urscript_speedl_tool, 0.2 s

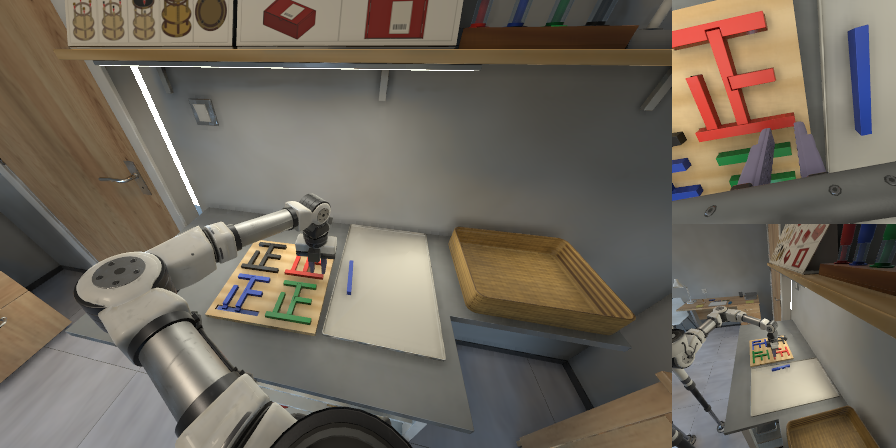R -56 539 463, -1 100 0, 99 1 -13, 24. Base. Head 3 38. Camera 600, 0 62 79, 100 0 0

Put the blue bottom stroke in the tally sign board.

speedl(in_tool([0.100, 0.248, 0.007, -0.03, 0.02, -0.06]), a=5)
rq_move(200)
set_base([0.000, 0.000, 0.00])
set_head([0.00, 0.00])
